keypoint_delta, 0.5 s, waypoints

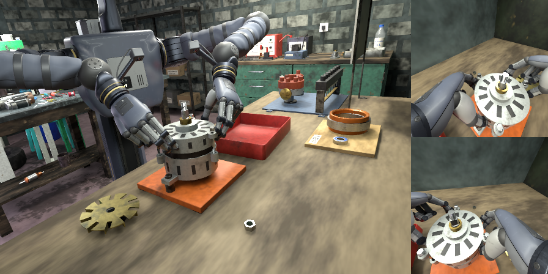R -109 218 545, 50 84 21, 37 1 -93, 45, tips -5 26 120, 21 92 125, 5 80 124, -10 40 61, -21 40 55. L -15 216 590, -50 84 -23, -43 -1 91, 74, tips 5 -1 123, 19 -95 125, 5 -86 125, -10 -40 61, -21 -39 55. Camera 345, -3 37 93, 100 9 0

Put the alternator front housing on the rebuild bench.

R509483509496497513507497497t520487505i502496501m502506501r500501495l500502497 L490484498504499490488498513t510490502i505508501m501501500r500499500l500499500
